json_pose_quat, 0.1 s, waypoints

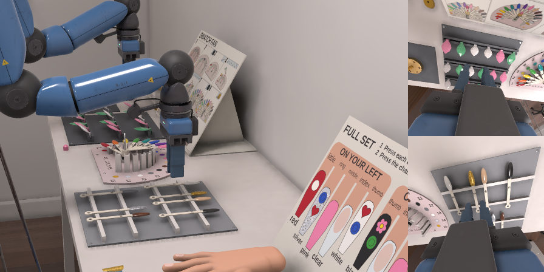R 468 -230 75, 0 1 -100, 0 -100 -1, 20. L 472 375 134, 1 -1 -100, 0 -100 1, 31. Base. Camera 148 -1572 594, 26 92 -31, 96 -27 1
{"right": {"position": [0.468, -0.230, 0.075], "rotation": [0.004, -1.000, -0.001, 0.000], "gripper": 0.020}, "left": {"position": [0.472, 0.375, 0.134], "rotation": [0.003, 1.000, 0.000, 0.003], "gripper": 0.031}, "base": [0.000, 0.000, 0.000]}

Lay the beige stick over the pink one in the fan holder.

{"right": {"position": [0.470, -0.260, 0.051], "rotation": [-0.002, -1.000, -0.001, -0.002]}, "left": {"position": [0.473, 0.375, 0.135]}}
